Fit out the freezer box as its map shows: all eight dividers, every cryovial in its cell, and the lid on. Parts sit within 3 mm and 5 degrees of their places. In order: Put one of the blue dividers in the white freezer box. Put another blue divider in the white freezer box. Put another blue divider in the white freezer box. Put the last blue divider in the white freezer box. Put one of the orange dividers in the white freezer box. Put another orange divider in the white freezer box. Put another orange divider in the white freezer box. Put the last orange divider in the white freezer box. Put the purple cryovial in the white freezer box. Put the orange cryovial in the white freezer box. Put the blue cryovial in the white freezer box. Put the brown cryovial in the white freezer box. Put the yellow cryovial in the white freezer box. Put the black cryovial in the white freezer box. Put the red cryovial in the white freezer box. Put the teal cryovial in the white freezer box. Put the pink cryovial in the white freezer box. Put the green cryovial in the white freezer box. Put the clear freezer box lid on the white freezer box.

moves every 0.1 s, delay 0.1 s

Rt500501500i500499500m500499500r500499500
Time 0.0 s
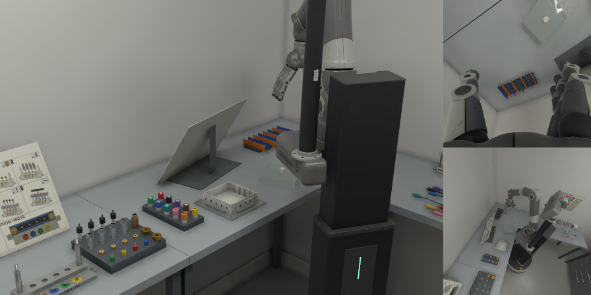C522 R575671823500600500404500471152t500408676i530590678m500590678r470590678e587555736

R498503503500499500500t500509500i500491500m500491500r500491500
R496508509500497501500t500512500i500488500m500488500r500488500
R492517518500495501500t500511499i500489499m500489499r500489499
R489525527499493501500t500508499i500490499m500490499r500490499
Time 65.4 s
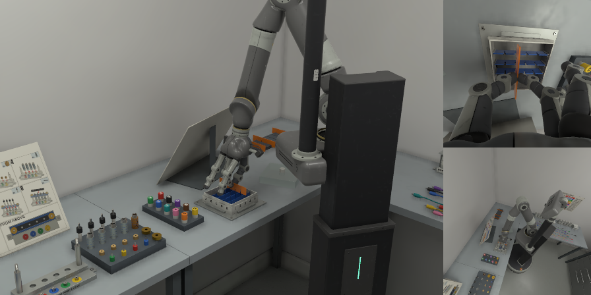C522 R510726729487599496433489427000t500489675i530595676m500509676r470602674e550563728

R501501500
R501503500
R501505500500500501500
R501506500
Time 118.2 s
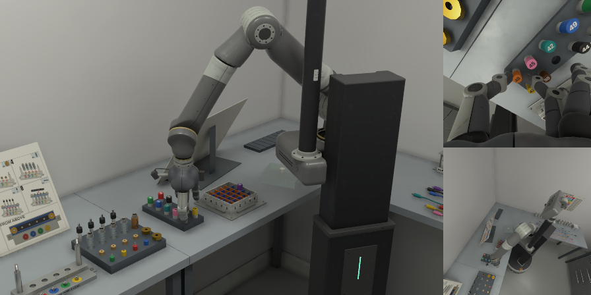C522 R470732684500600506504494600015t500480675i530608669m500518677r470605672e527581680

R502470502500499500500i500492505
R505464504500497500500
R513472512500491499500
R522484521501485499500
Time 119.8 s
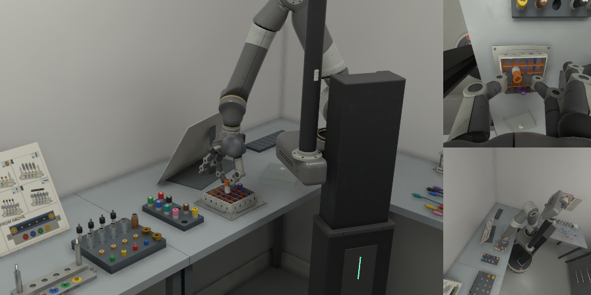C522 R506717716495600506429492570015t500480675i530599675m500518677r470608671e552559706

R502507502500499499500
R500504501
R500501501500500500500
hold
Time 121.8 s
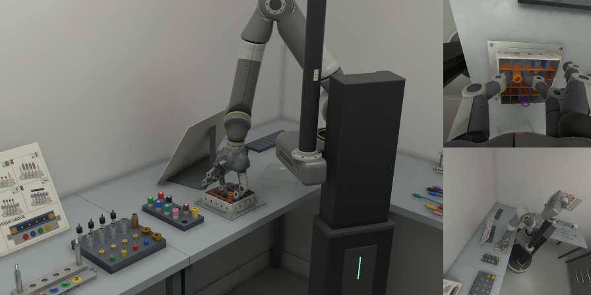C522 R508731718493600506427491567020t500477676i530599675m500521678r470608671e539567707

Ri500510494m500501500r500506496
Rt500499500i500515491r500511492
Rt500499500i500519487m500501500r500509493
Rt500499500i500514490
R500498500i500511491r500505496
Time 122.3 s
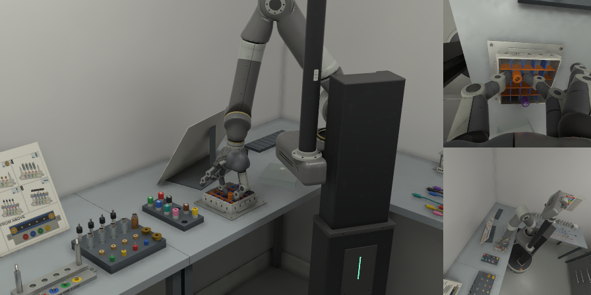C522 R508731718493600506427491567022t500476676i530612667m500522678r470615665e539567707

R500491500t500499500i500507494r500506495
R499484500t500498500m500502500
R489480497501504499500i500503498r500505496
R476480495502510498500r500505496
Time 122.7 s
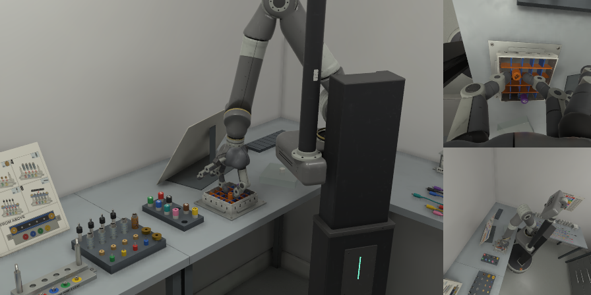C522 R508727718493600506427491567024t500475676i530623658m500522678r470618663e543564707

R465488492502514497500
R459497491502516497500r500505496
R457501492502517496500i500502498
R456500491502517496500
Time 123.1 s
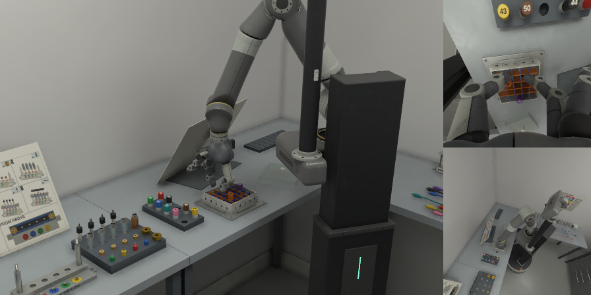C522 R494721715499600509441492580026t500474676i530623659m500524678r470623659e541565700

R457500491502517497500r500502498
R457500491501517497500
R457500491500517497500
R457500491500517497500
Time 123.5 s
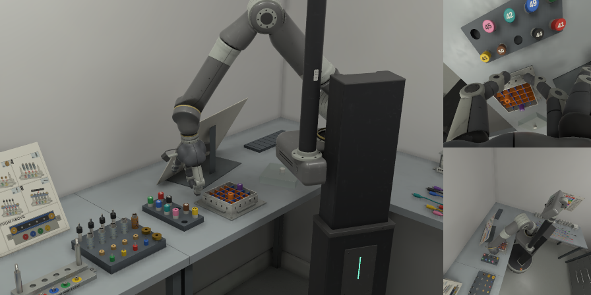C522 R475721711508599511465493593027t500474676i530623659m500524678r470623659e529575694

R457500492501517497500r500503497
R458501492500517497500
R462504493499515497500
R469507495499512497500
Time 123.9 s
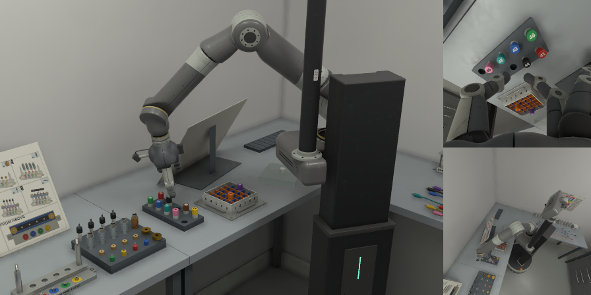C522 R456722707516598508490493599027t500474676i530623659m500524678r470623659e517588691

R481509496500507499500
R492509498500503500500
R498506500500501501500
R500503501
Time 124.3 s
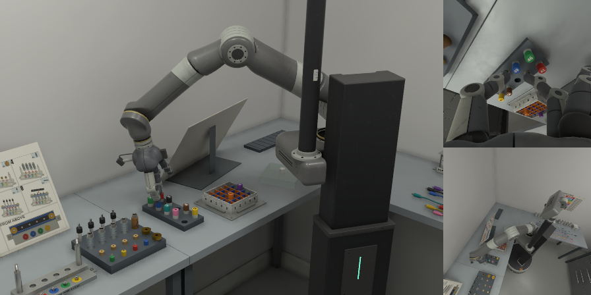C522 R446725705521598506503494600027t500474676i530623659m500524678r470622659e510598691

R500501500
hold
hold
hold
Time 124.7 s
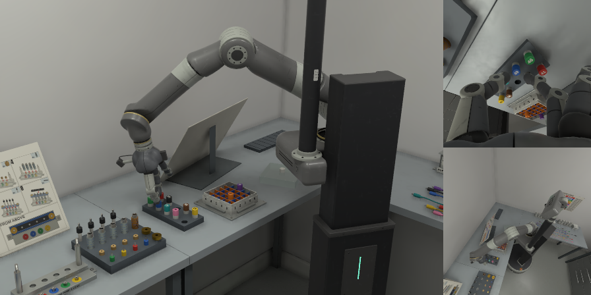C522 R446726705520598506503494600027t500474676i530623659m500524678r470622659e510598691

R501505500
R502511499
R502514499
R501512500
R500507500
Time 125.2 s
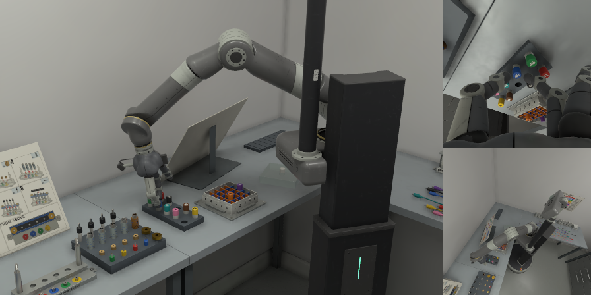C522 R447730705520598506503494600027t500474676i530623659m500524678r470622659e509600691

hold
hold
Rt500504500i500502498m500497500r500502498
Rt500505500m500496500
Rm500496500
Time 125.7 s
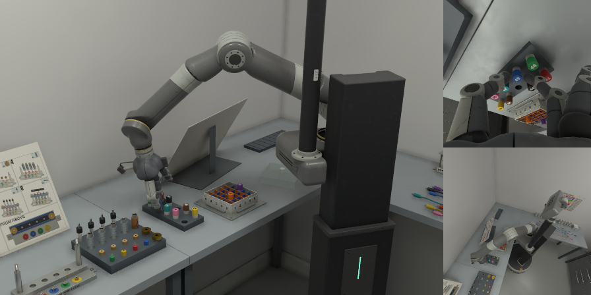C522 R446732705520598506503494600026t500475676i530623659m500523678r470622659e508602691

Rt500505500i500502498m500496500
Rt500505500m500496500
Rt500501500m500499500
Rt500502499i500501499m500495498r500502498
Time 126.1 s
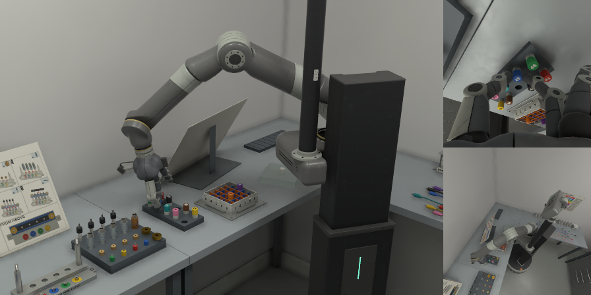C522 R446732705520598506503494600017t500479676i530622660m500520678r470621660e508601691

Rt500505498i500498502m500490496r500498501
Rt500507497i500494505m500488495r500494505
Ri500492506m500490496r500493506
Rt500508497i500492506m500489496r500494504
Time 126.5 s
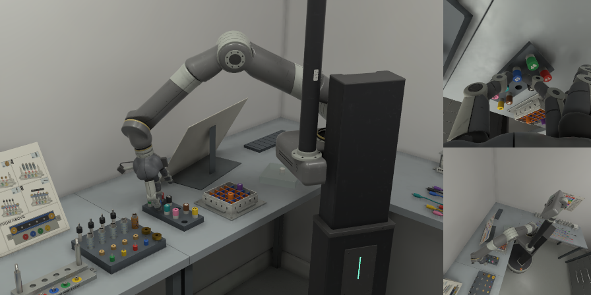C522 R446732705520598506503494600015t500480676i530619662m500518677r470616664e508601691

Ri500494504m500489497r500495504
Ri500498501r500495503
R500498500r500494504
R500492500
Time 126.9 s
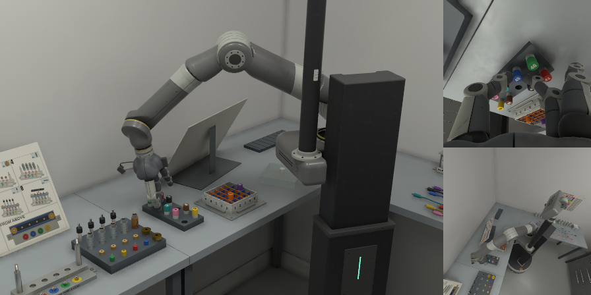C522 R446732705520598506503494600015t500480675i530606672m500518678r470610669e508601691

R501483501i500504498m500489496r500495503
R502473501r500498501
R505467501499499500500
R518471504499494500500r500499501
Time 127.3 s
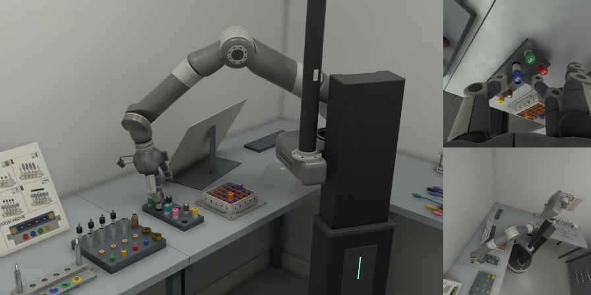C522 R447725705520598505503494600015t500480675i530606671m500518678r470603673e511597691

R533480508500489499500i500499500r500498501
R542489511500485499500i500498501r500499500
R546496512500483499500i500497502r500501499
R548500513500483499500i500495503r500499500
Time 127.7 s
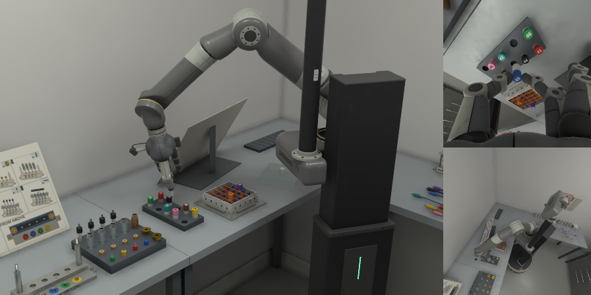C522 R459716708519598508488495599015t500480675i530606671m500518678r470602674e521583693

R548500514500483499500i500496502r500497501
R548499515500484499500i500499500
R548500516500484499500i500499500r500496502
R547500517500484499500i500497501r500495502
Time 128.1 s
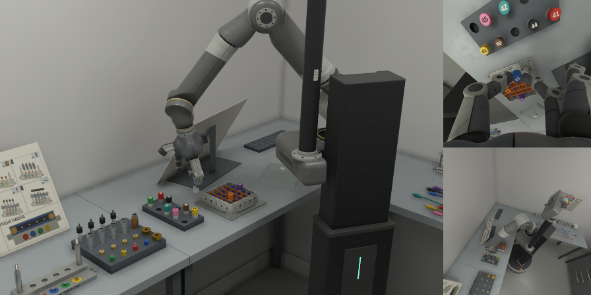C522 R481716714516598512462495592015t500480675i530602673m500518678r470600674e532572696

R547500517500484499500
R547500516500483499500i500495502e525484505
R546500516500484499500e524486505
R540503514500486499500i500496502e517490506
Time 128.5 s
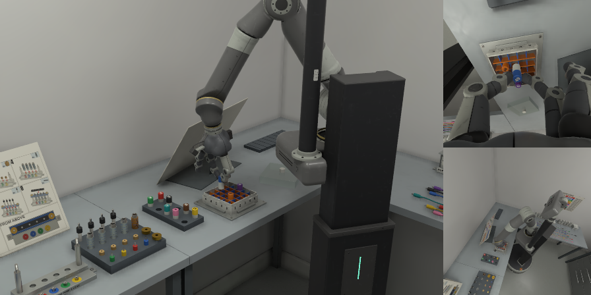C522 R502716722513598515439496579015t500480675i530598675m500518678r470595676e544564699

R531507511500489499500
R518509507500494499500
R508508503500498500500
R502506501
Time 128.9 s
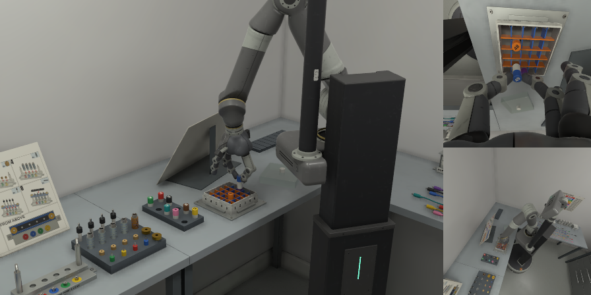C522 R516718727511598517427496568015t500480675i530595676m500518678r470595676e548561702

R501503500
hold
hold
R500500500
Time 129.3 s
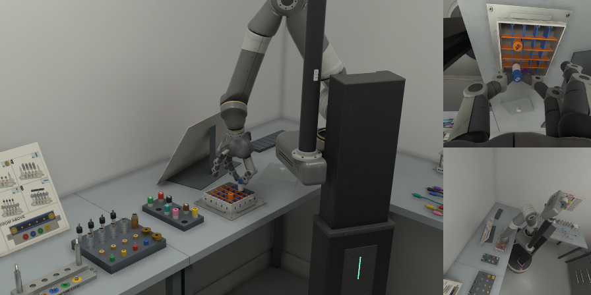C522 R516720727511598517427496568015t500480675i530595677m500518678r470595676e547562702

hold
R500501500
R501506500502500501500
R501511499503499502500
R501514499
R500515500501500501500
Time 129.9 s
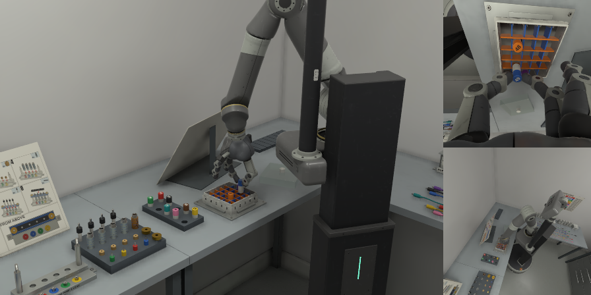C522 R517723727509598519426494567015t500480675i530595677m500518678r470595676e544563699

R500514501
R500513500
R500509499
R500505500t500505498m500492497
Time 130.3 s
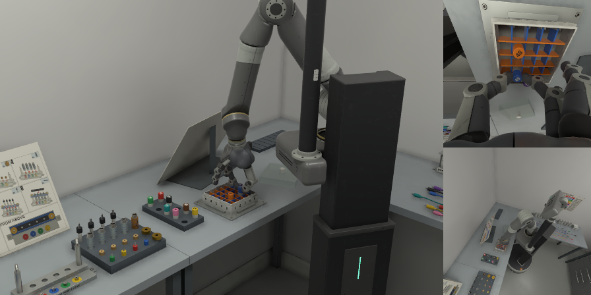C522 R517729727509598520426492567015t500480675i530595677m500518678r470595676e538568697

Rt500502499m500497499
R500501500t500499500m500501500
Rt500498500m500502500
Rt500497500m500503500
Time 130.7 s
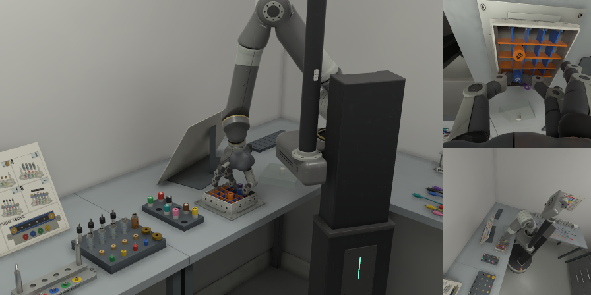C522 R517731727508598520426492567017t500480675i530595677m500519678r470595676e536569697

hold
Rm500501500
hold
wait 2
R501492500
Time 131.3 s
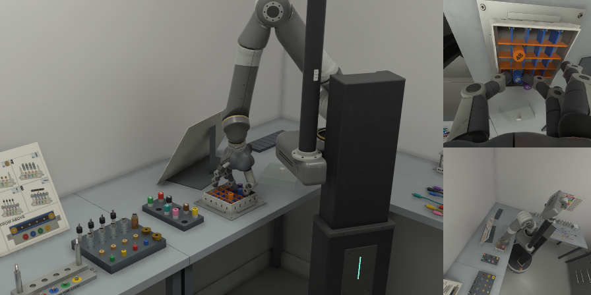C522 R517731727508598520426492567022t500477676i530595676m500522678r470595676e536569697

R499484499
R491480495499504500500t500499500i500511494r500511494
R481480489499508500500t500497500i500517491m500502500r500517491
R470487483500512499500i500520488r500517490
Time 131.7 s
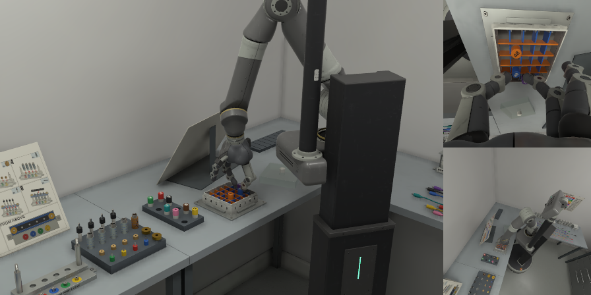C522 R514724725509598519429492570022t500476676i530600674m500522678r470600674e542565698

R463496478500516499500i500516489r500516490
R460500477500517500500i500513490r500513490
R460500478499517500500i500509492r500511492
R461500477499516500500i500506495
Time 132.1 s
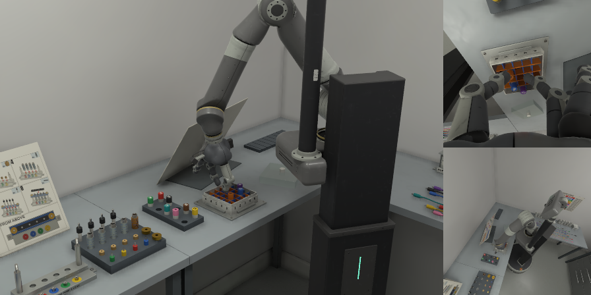C522 R497721716514598517448493585027t500474676i530620661m500524678r470619661e538568694

R460500477499516500500r500504497
R460501477499517500500
R462501479499516501500
R467504482500513501500
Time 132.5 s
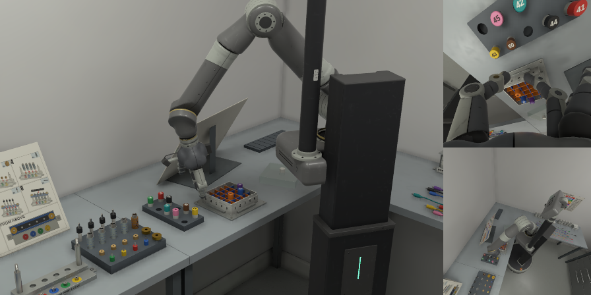C522 R480722705518598511472494596027t500474676i530625657m500524678r470625657e529575690

R474508485500511501500
R485510491499507501500
R494508497
R499505501
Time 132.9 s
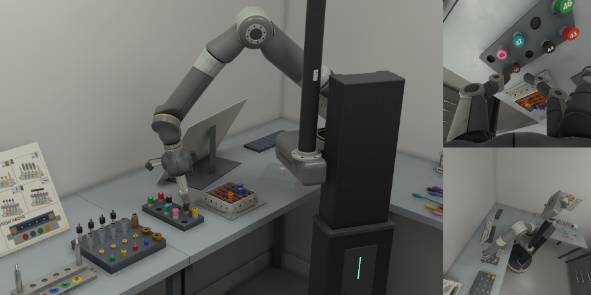C522 R470725700519598509486494599027t500474676i530624657m500524678r470624657e522583687

R500503500
R500501500500500500500
hold
hold
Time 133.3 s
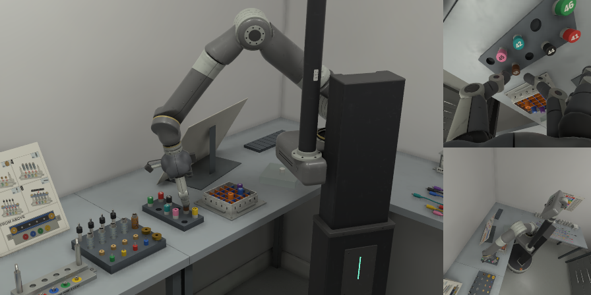C522 R470726700519598508486494599027t500474676i530624657m500524678r470624657e521584688

R501500500
R501501500
R502506500
R502511500500501500500
R501513500
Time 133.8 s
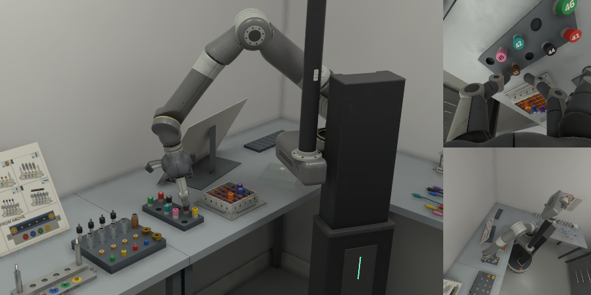C522 R470727700519598508486494599027t500474676i530624657m500524678r470624657e521584687

R501512500
R501507500
hold
hold
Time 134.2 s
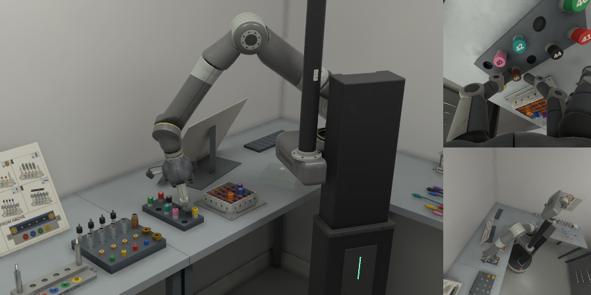C522 R470732700519598508486494599027t500474676i530624657m500524678r470624657e519587687

Rt500504500m500496500
Rm500495500
Rt500504500
Rt500504500m500495500
Rt500504500m500495500
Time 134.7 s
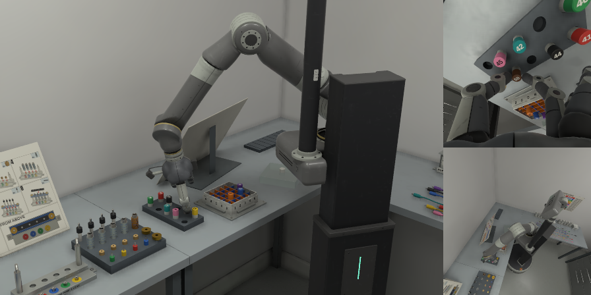C522 R470732700519598508486494599020t500477676i530624657m500520678r470624657e519587687

Rt500500501m500499500
Rt500502499i500498501m500495498r500499501
Rt500505498i500493506m500491496r500496504
Rt500507497i500493506m500489495r500491507
R500500500i500492506r500491507
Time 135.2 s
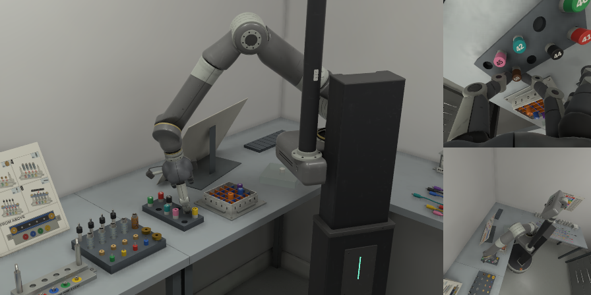C522 R470732700519598508486494599016t500478676i530622659m500518678r470623658e519587687

Rt500508497i500492506m500489496r500492506
Ri500492506r500492506
Ri500492505r500492505
R500498500i500492505r500492505
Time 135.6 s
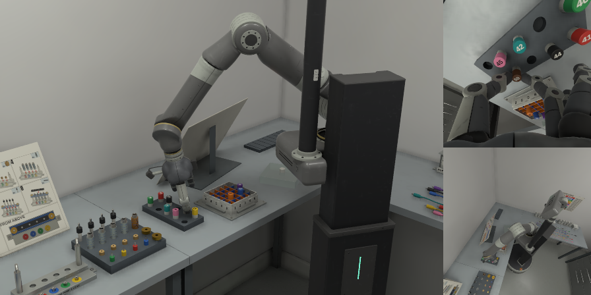C522 R470732700519598508486494599015t500479675i530612667m500517677r470613667e519587687

R500491500i500492505r500492505
R501482500i500492505r500492505
R502471501500499500500i500492504
R506465502500498500500
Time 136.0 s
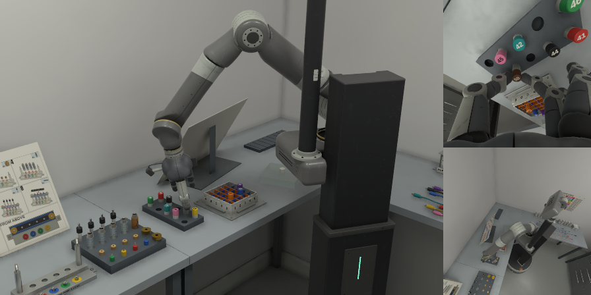C522 R470728700519598508486494599015t500479675i530603673m500517677r470603673e521585687

R519471507500492500500
R533483513500486500500i500497501
R540492517500483499500
R542497517500482499500
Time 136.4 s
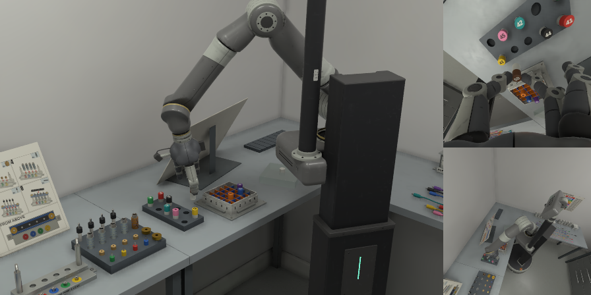C522 R479716703517598510474494596015t500479675i530597675m500517677r470599675e531574690

R542500517500482499500
R543500517500482499500
R543500517500482500500e524485505
R542500516501483500500
